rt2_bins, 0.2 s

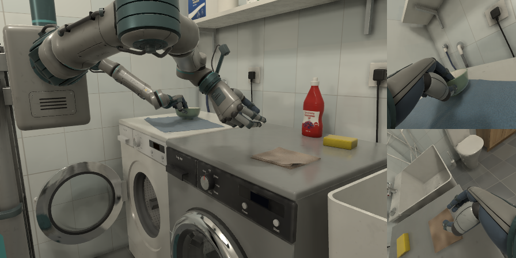R 516 -323 990, 87 -11 -48, -37 -78 -50, 30, tips 15 25 122, 23 70 123, 6 70 123, -9 32 79, -18 32 70. L 651 384 912, 62 22 -75, -51 -62 -60, 0, tips 15 -42 121, 22 -59 122, 8 -55 122, -8 -29 64, -17 -31 57. Camera 30 -896 1107, 45 87 -20, 89 -46 -2

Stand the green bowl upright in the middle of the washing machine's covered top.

0 128 128 128 128 128 128 172 128 128 128 128 128 128 128 128 128 128 128 128 128 128 128 128 127 122 131 125 128 254 128 128 128 128 128 128 128 128 128 128 128 128 128 128 128
